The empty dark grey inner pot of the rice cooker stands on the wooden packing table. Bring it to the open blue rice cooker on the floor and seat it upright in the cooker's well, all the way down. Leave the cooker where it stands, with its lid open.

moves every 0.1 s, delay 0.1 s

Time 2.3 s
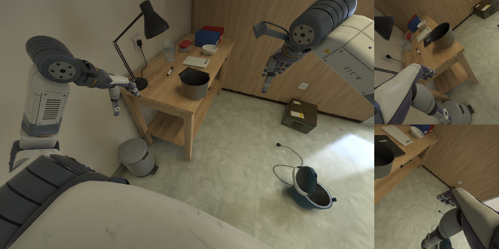C551 R572565355500600500541500591096t515488623i521606624m504606625r487607622l472604602e613547273 L443580343500600500459500409096t515512623i521394624m504394625r487393622l472396602e382591294

hold
Le503503502
Le508508506
Le512512509
L501500501t500495501i500505501m500506500r500506500l500504502e512510509
L506500508t500489501i500512501m500512500r500512500l500509505e501496506
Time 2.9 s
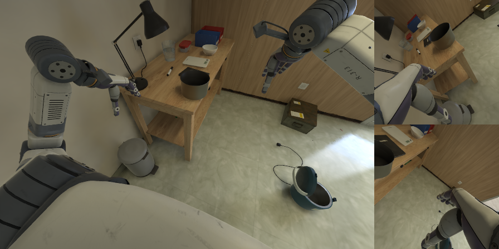C551 R572565355500600500541500591096t515488623i521606624m504606625r487607622l472604602e613547273 L443580343500600500459500409096t515511623i521396625m504395625r487395622l472397603e386595297

L513501515t500487501i500514501m500512500r500512500e488477503
L520501523t500487500i500511500m500512500r500512500l501506503e482460506
L524501528499500500500t500488500i500511500m500512500r500512500l501509503e488459514
L525501531499499500500t500488500i500511500m500512500r500512500l501510502e496462520
L525502531t500487500i500511500m500512500r500512500l500511501e502467522
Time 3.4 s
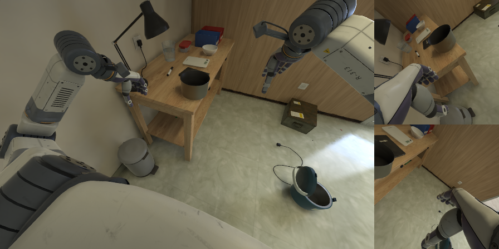C551 R572566355500600500541500591096t515488623i521606624m504606625r487607622l472604602e613547273 L452580354499600498459498409060t515491624i521417626m504416625r488415622l473412609e381578302

L525502531t500489500i500512500m500512500r500512500l500512500e510478525
L527501533500499499500t500491500i500507500m500511500r500511500l500512500
L531501537499499499500t500498500i500506500m500505500r500505500l500505500
L535502540499499500500t500498500i500503500m500503500r500503500l500504500
L536502541499499501500t500501500i500501500
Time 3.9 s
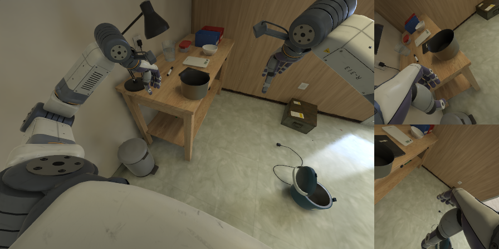C551 R572565355500600500541500591096t515488623i521606624m504606625r487607622l472604602e613547273 L466581371499600497461497408036t515480625i521429626m504429625r488429622l473425609e396578320

L536501542500499501500t500491498i500505499m500503499
L535501542500498501500t500497500i500501500m500501500
L535502542499498501500t500492499i500505499m500502500
L535502543t500502501i500498500m500499500
L536502543499499500500m500499500
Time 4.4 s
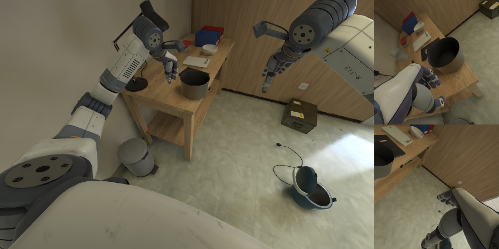C551 R572565355500600500541500591096t515488623i521606624m504606625r487607622l472604602e613547273 L484582392497600494463493407026t515473624i521433625m504431625r488430622l473427609e420579334

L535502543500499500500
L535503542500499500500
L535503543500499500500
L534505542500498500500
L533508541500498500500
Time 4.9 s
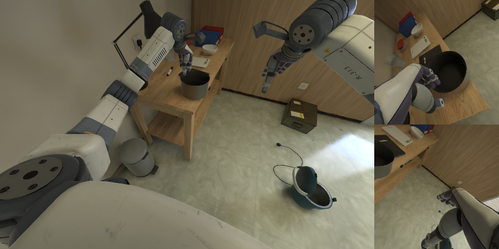C551 R572565355500600500541500591096t515488623i521606624m504606625r487607622l472604602e613547273 L502584414497600491465491407031t515476625i521430625m504430625r488430622l473427609e444571342

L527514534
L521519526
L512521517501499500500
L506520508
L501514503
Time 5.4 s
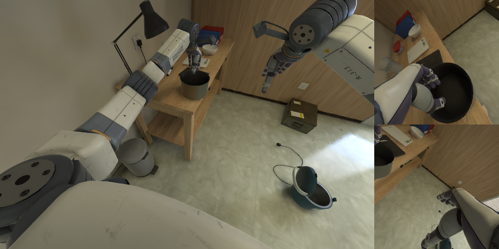C551 R572565355500600500541500591096t515488623i521606624m504606625r487607622l472604602e613547273 L511592425496600491466490406031t515476625i521430625m504430625r488430622l473427609e459566343

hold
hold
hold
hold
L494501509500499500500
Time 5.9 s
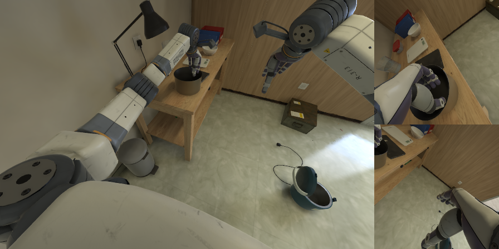C551 R572565355500600500541500591096t515488623i521606624m504606625r487607622l472604602e613547273 L512594425497600491466491406031t515476625i521430625m504430625r488430622l473427609e459567342

L487502518500498500500
L482504525500496500500
L480506528500494500500
L484517522500493500500
L490530513500492500500
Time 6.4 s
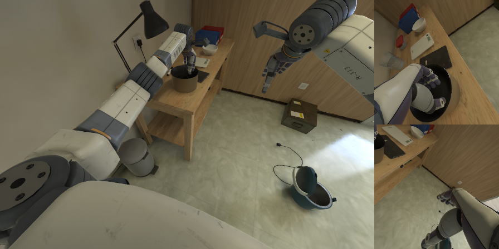C551 R572565355500600500541500591096t515488623i521606624m504606625r487607622l472604602e613547273 L504597436498599490474490404031t515476625i521430625m504430625r488430622l473427609e467557342

L496540506500492500500
L499541503501492500500
L500535502501494500500
L500529500500496500500
L501517500
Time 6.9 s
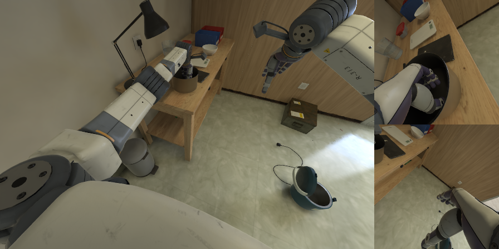C551 R572565355500600500541500591096t515488623i521606624m504606625r487607622l472604602e613547272 L503615438499599490485490402031t515476625i521430625m504430625r488430622l473427609e472561341

hold
hold
hold
hold
L497500500e493506502 B500500499
L492500501500499500500 B500500496
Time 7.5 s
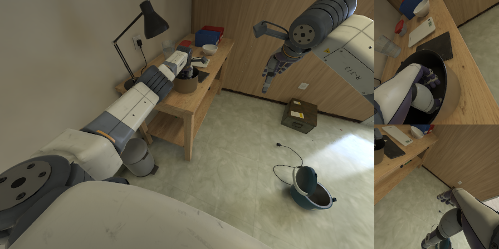C551 R572565355500600500541500591096t515488623i521606624m504606625r487607622l472604602e613547273 L502617438499600490485490402031t515476625i521430625m504430625r488430622l473427609e472561341

L486500501500498500500 B500500492
L480500500500497500500 B500500488
L475500500500497500500 B500500484
L471500500500496500500 B500500482
L468500499500496500500 B500500480
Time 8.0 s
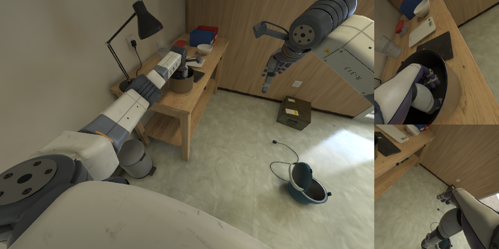C551 R572565355500600500541500591096t515488623i521606624m504606625r487607622l472604602e613547273 L492617438499600490490490401031t515476625i521430625m504430625r488430622l473427609e459570342

L465501498500495500500 B500500479
L464501498500495500500 B500500478
L465500498500495500500 B500500478
L467500498500496500500 B500500479
L470500497499496500500 B500500481
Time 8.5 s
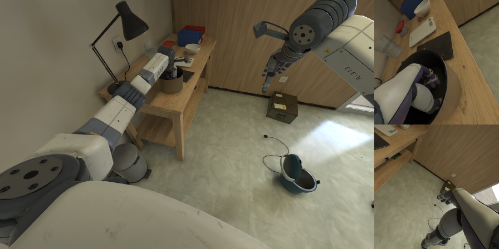C551 R572565355500600500541500591096t515488623i521606624m504606625r487607622l472604602e613547273 L475617437500600491498491400031t515476625i521430625m504430625r488430622l473427609e444576341

L473500497499497500500 B500500484
L479500497500497500500 B500500487
L484500498 B500500490
L491500499 B500500494
hold
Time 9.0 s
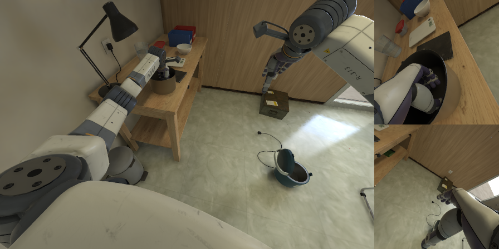C551 R572565355500600500541500591096t515488623i521606624m504606625r487607622l472604602e613547273 L465617436500600491502491400031t515476625i521430625m504430625r488430622l473427609e436578339

hold
hold
hold
hold
L496500504500495500500
L492501508500489500500
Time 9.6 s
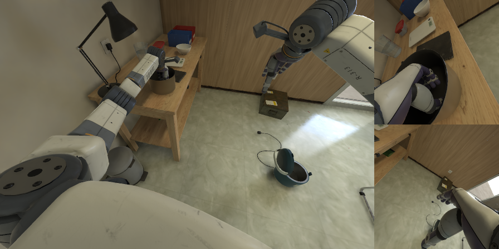C551 R572565355500600500541500591096t515488623i521606624m504606625r487607622l472604602e613547273 L465617436500600490503490401031t515476625i521430625m504430625r488430622l473427609e437577340

L490501509500486500500
L491500509500485500500
L491500508500486500500
L492500508500488501500
L494501505500493501500
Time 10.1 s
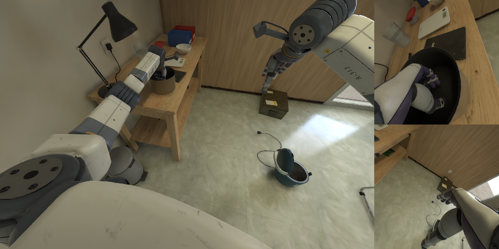C551 R572565355500600500541500591096t515488623i521606624m504606625r487607622l472604602e613547273 L460617440503599490526490404031t515476625i521430625m504430625r488430622l473427609e443572342

hold
L499500500
hold
hold
Lt500502500i500497500m500499500
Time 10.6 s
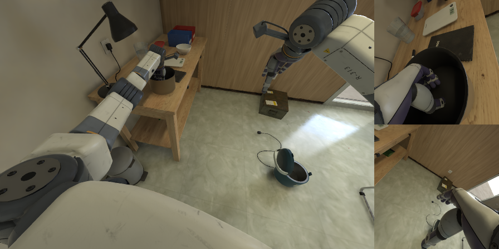C551 R572565355500600500541500591096t515488623i521606624m504606625r487607622l472604602e613547273 L459617441503600491530490405031t515476625i521430625m504430625r488430622l473427609e444571342

Lt500515502i500481500m500489501r500496500l500499500
Lt499536498i500460494m500474499r499480500l498489499
Lt500550487i500453486m500452489r500459494l498474495
Lt498543481i500462483m500455485r500452486l496462486
Lt498526484i500478487r501461483l498462478
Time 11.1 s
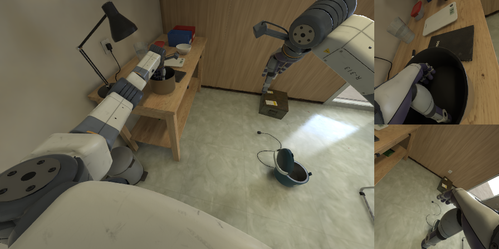C551 R572566355500600500541500591096t515488623i521606624m504606625r487607622l472604602e613547273 L459617441503600491530490405096t514525616i521380614m504384617r487390617l470401604e444571342

Lt499512489m500485491l500476481
Lt503514488m500485491l499488488
Lt505519484i500498498m499486491r500493495l499490488
Lt508523481i500500499m499486490r499494495l498490488
L501494500t508526479m499486491r499494496l498490488
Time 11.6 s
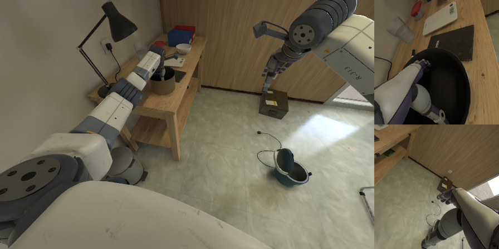C551 R572566355500600500541500591096t515488623i521606624m504606625r487607622l472604602e613547272 L459618441503599490530490405096t510519616i521370607m505376611r488371606l471381591e444571342

L501487500t510529476m498485490r499495496l497490487
L500478500t510532472m498485490r499495496l497490486
L500472500t511535469m498484489l497489485
L501465497t512537466m498483489l496488483
L502459494t513538465m498482489r499495496l496487482
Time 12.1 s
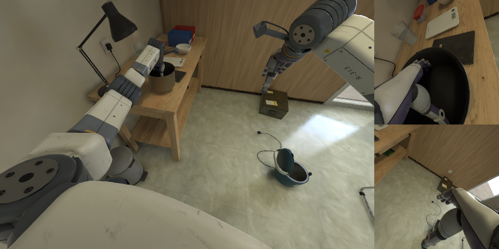C551 R572566355500600500541500591096t515488623i521606624m504606625r487607622l472604602e613547272 L459607441503600491530490405096t510518617i521371606m505375610r488370605l471381590e444568342

L506457486500501500500t514538464m498482488l496487481
L512457476500503500500t515539463m498481487l496486480
L517465465500504500500t516539463l495486479
L520474457500505500500t518539462m498481486r500495496l495486478e474513493
L523483453499506500500m498480486l495485477
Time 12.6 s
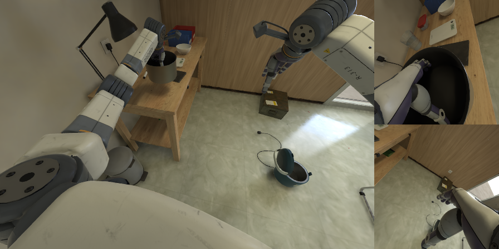C551 R572566355500600500541500591096t515488623i521606624m504606625r487607622l472604602e613547272 L464589430502600492527491404096t511518617i521370606m504373610r487370604l471380589e437568342

L523486451499507500500m498480485l494485476
L523488452499507499500m498480485r500495497l494485475
L522489455499506499500l494484474
L520491461499504500500m498480484l493484473
L518492465499503500500m498480484l493484472
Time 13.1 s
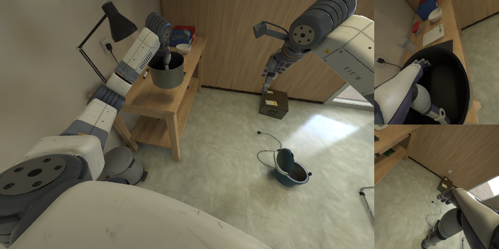C551 R572566355500600500541500591096t515488623i521606624m504606625r487607622l472604602e613547273 L476582405502600492516492402096t512516618i521370606m504371610r487368604l470380588e427576338

L514493472499503500500r500497497l493484472
L511495478m498480484r500497498l493484471e497498500
L507497486m498480484r500498498l493484471e495495500
hold
Ll493485471
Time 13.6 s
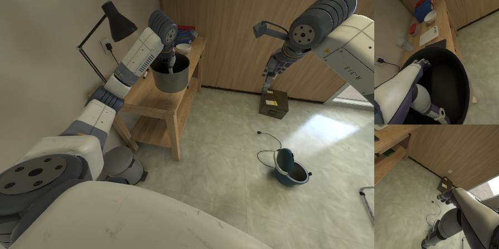C551 R572565355500600500541500591096t515488623i521606624m504606625r487607622l472604602e613547273 L481580395501600491513491401096t512515619i521370606m504370609r487367603l470379587e426576337

Lm499480483r501499499l493485472
hold
Lr501500500
Lm499481484r500501501
Lr500502502 B500498499
B501494497
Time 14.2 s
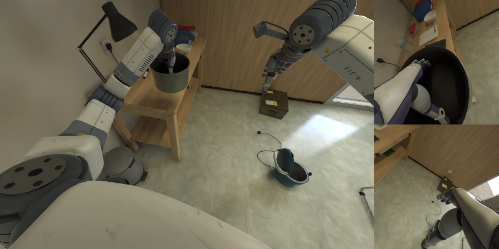C551 R572566355500600500541500591096t515488623i521606624m504606625r487607622l472604602e613547272 L481580395502600491513491401096t511515619i521370606m503370609r488368603l470378587e426576337

Ll492485472 B502489493
Lt517542460m500481484 B503483490
Ll492485471 B505476486
Ll492485472 B506470483
B507465480
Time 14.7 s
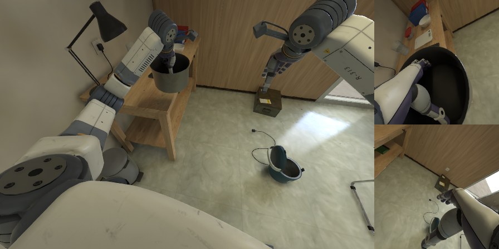C551 R573566355500600500541500591096t515488623i521606624m504606625r487607622l472604602e613547272 L481580395502600491513491401096t511515619i521370606m503370609r488369604l470378587e426576337

Ll492486473 B509460477
B511455474
Lm500482484 B512451472
B514447469
Lm501482485 B517444467
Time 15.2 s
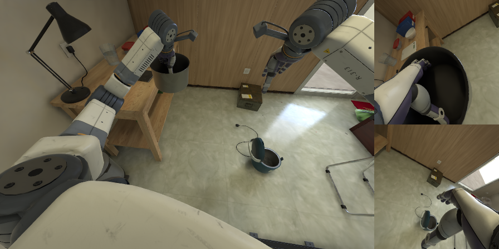C551 R572566355500600500541500591096t515488623i521606624m504606625r487607622l472604602e613547272 L481580395502600491513491401096t510514619i521370606m503370608r488369604l470378587e426576337

B520440465
B523437463
B525436462
Lt519542460 B527434461
B530433460
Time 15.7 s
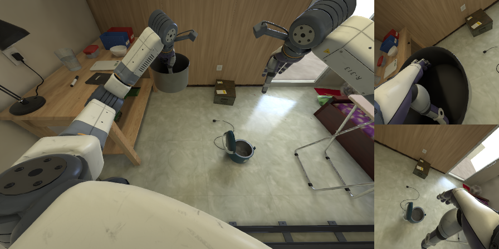C551 R572566355500600500541500591096t515488623i521606624m504606625r487607622l472604602e613547272 L481580395502600491513491401096t509514618i521370606m503370608r488369604l470378587e426576337

Lm502482486l492486473 B533434460
B535434459
B536435460
Lt519542460l491486473 B538437460
B539440461
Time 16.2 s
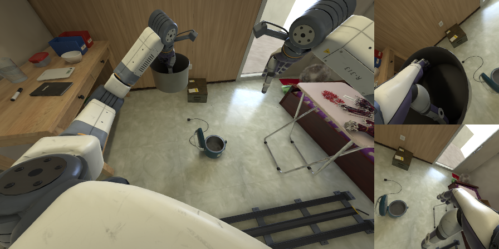C551 R572566355500600500541500591096t515488623i521606624m504606625r487607622l472604602e612547273 L481580396501600491513491401096t509514618i521370606m503370608r488369604l470378587e426576337

B540442461
B540446463
Lm503482487l491486472 B540449464
B540452466
B538457468
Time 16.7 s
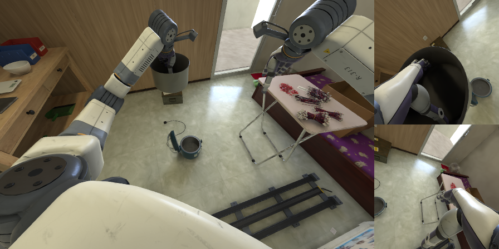C551 R572566355500600500541500591096t515488623i521606624m504606625r487607622l472604602e612547272 L481580395501600491513491401096t509514618i521370606m503369609r488369604l470378586e426576337

Lt519542461 B536460470
Lm503483487 B533465473
Lm503484487 B531470475
Ll490486472 B527475478
B523478482
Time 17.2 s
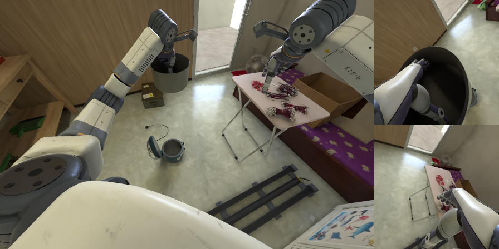C551 R572566355500600500541500591096t515488623i521606624m504606625r487607622l472604602e612547272 L481580395501600491513491401096t509514619i521370606m503369609r488369604l470378587e425576337

Lm504484487 B520482485
B516486488
Lm504485487 B511490491
B507494495
hold
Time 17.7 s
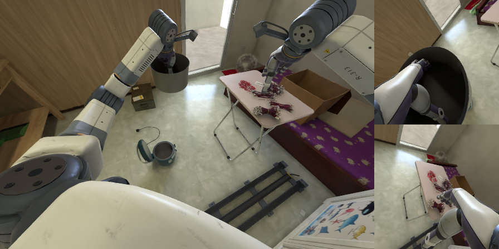C551 R572566355500600500541500591096t515488623i521606624m504606625r487607622l472604602e612547272 L481580395501600491513491401096t509514618i521370606m503370608r488369604l470378587e425576337

hold
Ll489486471
hold
Lt518542461
Lm505485488l489486471
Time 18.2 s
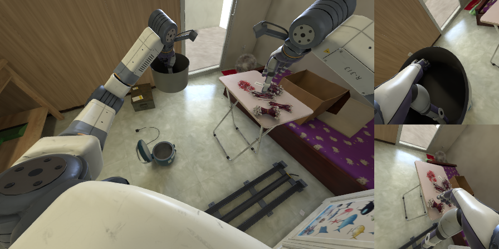C551 R572566355500600500541500591096t515488623i521606624m504606625r487607622l472604602e613547272 L481580396501600491513491401096t509514618i521370606m503370608r488369604l470378587e426576337

Ll489486471
Ll489486471
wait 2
L500500500
R500502500 L500502500
R500505500e500505500 L500505500e500505500
R500509500e500509500 L500508500e500509500
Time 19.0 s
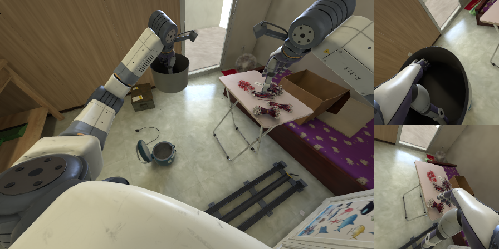C551 R572566355500600500541500591096t515488623i521606624m504606625r487607622l472604602e613547273 L481581396501600491513491401096t509514618i521370606m504370608r488369604l470378587e426576337

R500512500e500513500 L500511500l488486470e500512501
R500515500e500515500 L500514500m506485488e500515500
R500518499e500519500 L500517499e500518500
R500521499e500521500 L500521499e500521500
R500525500e500524500 L500524500t518542461e500524500
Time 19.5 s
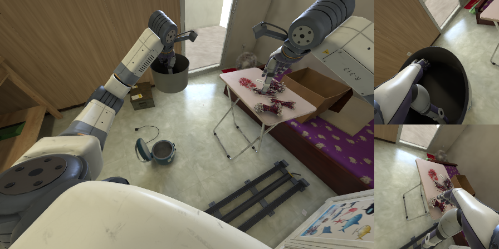C551 R572566355500600500541500591096t515488623i521606624m504606625r487607622l472604602e613547273 L481581395501600491513491401096t509514618i521370606m505370608r488369604l470378587e426576337

R500527500e501525500 L500527500e500525499
R500524500e501523499 L500524500m504485489e500522499
R500521500e501520499 L500520500m503485489e500520500
R500520499e500521500 L500518500e500520501
R500523499e500523500 L500521500m502486489e500522501
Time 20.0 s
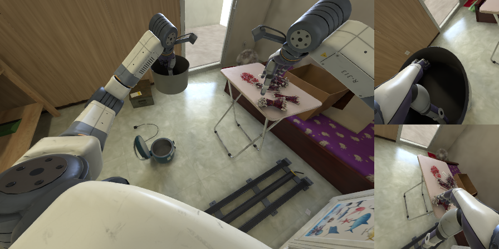C551 R572567355500600500541500591096t515488623i521606624m504606625r487607622l472604602e613548272 L481582396501600491513491401096t509514618i521370606m506369608r488369604l470378587e426577337

R500524500e500525500 L500524500e500524500
R500524500e500524500 L500524500m501486489e500524500
R500523500e500524500 L500523499e500524500
R500524500e500524500 L500523499m500487490e500524500
R500524500e500524500 L500523500e500523500
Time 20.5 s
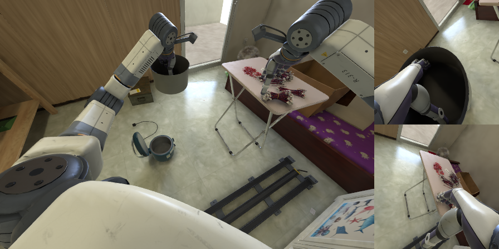C551 R572567355500600500541500591096t515488623i521606624m504606625r487607622l472604602e613548272 L481582395501600491513491401096t509514618i521370606m506369608r488369604l470378587e425577337

R500523500e500522500 L500522500e501522500
R500521500e500521500 L500521500t518542461m499487490e500521500
R500520499e500521500 L500519499e500520500
R500519499e500520500 L500518500e501519501
R500521500e500521500 L500520500m499487490e501521500
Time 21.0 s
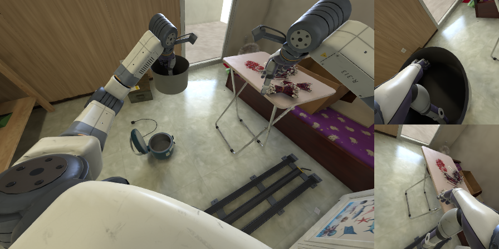C551 R572567355500600500541500591096t515488623i521606624m504606625r487607622l472604602e613548272 L481582395501600491513491401096t509514618i521370606m505369608r488369604l469378587e425577337

R501520500e500520500 L501519500e500520500
R500520500e500520500 L501519500m498488490l489486470e500519500
R500518500e500519500 L500517500e500518501
R500521500e500521500 L499521499t518542461e500521500
R500521500e500521500 L499520500m498487491e500521500
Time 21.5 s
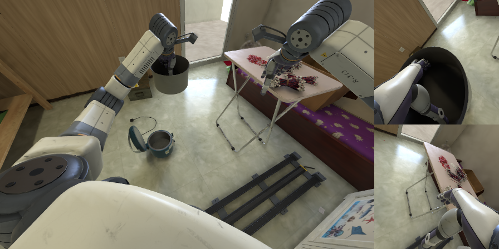C551 R572567355500600500541500591096t515488623i521606624m504606625r487607622l472604602e613548272 L481582396501600491513491401096t509515618i521370606m505370608r488369604l469378587e425577337

R500520500e500521500 L500519500l490486470e500520500
R500519499e500520500 L501518500e501519501
R500520499e500521500 L501520499e500521501
R500523500e500522500 L500522500e500523500
R500524500e500523500 L499522500e500523500
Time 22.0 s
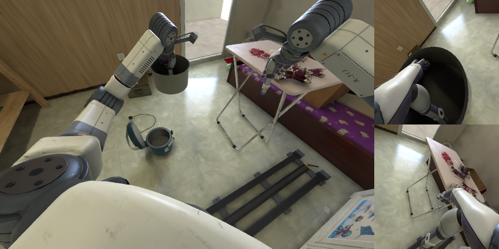C551 R572567355500600500541500591096t515488623i521606624m504606625r487607622l472604602e613548272 L481582395501600491513491401096t509515618i521370606m505370608r488369604l469378587e425577337

R500524500e500523500 L500523500l491486470e500523500
R500523500e500524500 L500523500m497488491l491486470e500523500
R500522500e500523500 L500522500l491485469e500522500
R500521499e500522500 L500520500e500522500
R500522499e500522500 L500521499e500522500
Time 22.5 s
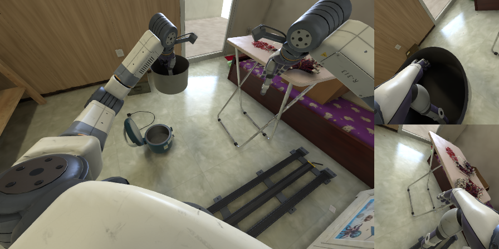C551 R572567355500600500541500591096t515488623i521606624m504606625r487607622l472604602e613548272 L481582396501600491513491401096t509515618i521370606m505370608r488369604l469378587e425577337

R500522500e500522500 L500521500t517542461e500522500
R500522500e500522500 L500521500m497488492l492485469e500521500
R500521500e500521500 L500520500e500520500
R500520500e500520500 L500519499e500520500
R500520500e500520500 L500519500t517542461e500520500
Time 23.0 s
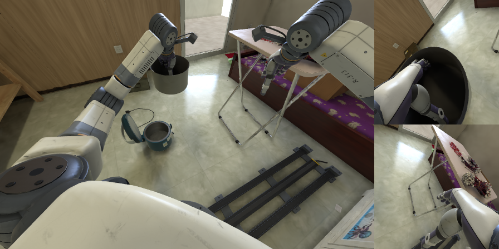C551 R572568355500600500541500591096t515488623i521606624m504606625r487607622l472604602e613548272 L481582395501600491513491401096t509515618i521370606m504370609r488369604l470378587e425577337

R500519500e500519500 L500518500m497488491e501519501
R500519500e500520500 L500518500t517542461e501520501
R500518500e499521500 L500518500e501520501
R500516500e499519501 L500516500t517542461e501518501
R500512499e500514500 L500511500e501514501
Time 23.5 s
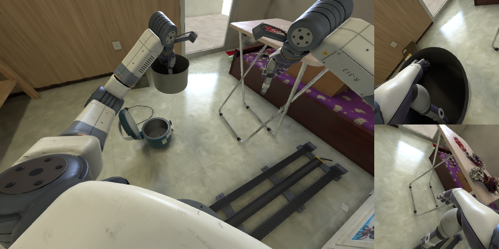C551 R572566355500600500541500591096t515488623i521606624m504606625r487607622l472604602e613547272 L481581395501600491513491401096t509515618i521370606m504370609r488369604l470378587e426576337

R500508499e500509500 L500507500e501509501
R500505500e500506500 L500504500t517542461
R500502500
hold
Lt517542461
hold
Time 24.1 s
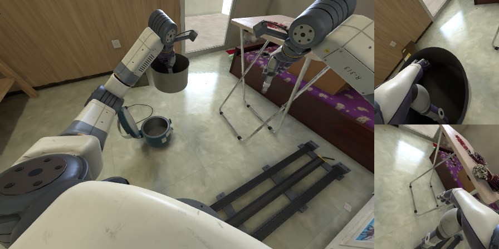C551 R572565355500600500541500591096t515488623i521606624m504606625r487607622l472604602e613547273 L481580396501600491513491401096t509515618i521370606m504370609r488369604l470378587e426576337

hold
L495508500500499500500t517542461
L489518501
L483530501499498500500
L480536502499496499500
L477542502499495499500t517542461
